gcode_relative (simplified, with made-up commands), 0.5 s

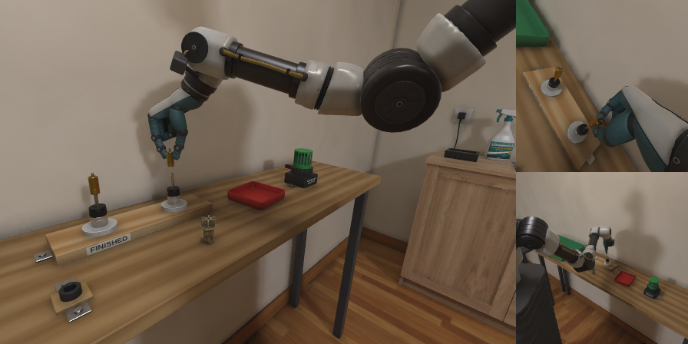R 576 -458 947, 0 0 -100, 98 -21 0, 4, tips 16 32 124, 17 57 125, 7 45 63, -10 42 56, -22 42 51. Base. Camera 358 55 1068, 5 -96 -28, -100 -6 4

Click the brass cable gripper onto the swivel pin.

G91 G1 X-0.4 Y-2.9 Z-0.9 A-0.2 B0.1 C-0.4 S0.0
